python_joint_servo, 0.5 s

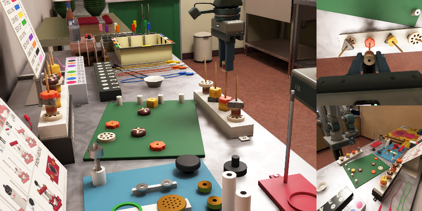R joints -14 10 -11 128 3 42 -7, 423 20 168, 0 0 -100, 12 -99 0, 32. Torso joints 489. Base. Camera 690 975 422, -7 -93 -35, -99 10 -5
arm.servo_j([-0.236, 0.177, -0.198, 2.236, 0.053, 0.737, -0.122])
arm.gripper.move(0.032)
torso.move(0.489)
base.move(0.000, 0.000, 0.000)

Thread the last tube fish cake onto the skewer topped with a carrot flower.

arm.servo_j([-0.240, 0.125, -0.200, 2.205, 0.035, 0.819, -0.105])
